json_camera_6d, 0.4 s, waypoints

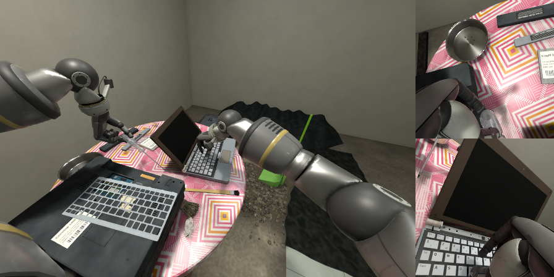R -13 56 556, 0 79 61, -70 -43 56, 7, tips 13 25 105, 13 53 106, 6 37 62, -8 34 55, -18 33 50. L -268 -1 457, 60 53 60, 78 -57 -27, 7, tips 13 -25 104, 13 -51 105, 5 -38 52, -9 -36 47, -18 -35 43. Camera 461, 0 -79 -61
{"right": {"position": [-0.013, 0.056, 0.556], "rotation": [-0.709, 0.435, -0.555, -0.705, -0.434, 0.561], "gripper": 0.007, "thumb": [0.013, 0.025, 0.105], "index": [0.013, 0.053, 0.106], "middle": [0.006, 0.037, 0.062], "ring": [-0.008, 0.034, 0.055], "little": [-0.018, 0.033, 0.050]}, "left": {"position": [-0.268, -0.001, 0.457], "rotation": [-0.198, -0.628, 0.753, 0.779, -0.567, -0.268], "gripper": 0.007, "thumb": [0.013, -0.025, 0.104], "index": [0.013, -0.051, 0.105], "middle": [0.005, -0.038, 0.052], "ring": [-0.009, -0.036, 0.047], "little": [-0.018, -0.035, 0.043]}}

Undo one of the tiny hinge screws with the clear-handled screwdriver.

{"right": {"position": [-0.013, 0.056, 0.556], "rotation": [-0.709, 0.435, -0.555, -0.705, -0.434, 0.561], "gripper": 0.007, "thumb": [0.013, 0.026, 0.104], "index": [0.013, 0.053, 0.106], "middle": [0.006, 0.037, 0.062], "ring": [-0.008, 0.034, 0.055], "little": [-0.018, 0.033, 0.050]}, "left": {"position": [-0.283, 0.021, 0.490], "rotation": [-0.285, -0.487, 0.826, 0.611, -0.756, -0.234], "gripper": 0.000, "thumb": [0.014, -0.048, 0.095], "index": [0.018, -0.028, 0.094], "middle": [0.005, -0.038, 0.052], "ring": [-0.009, -0.035, 0.047], "little": [-0.018, -0.034, 0.044]}}
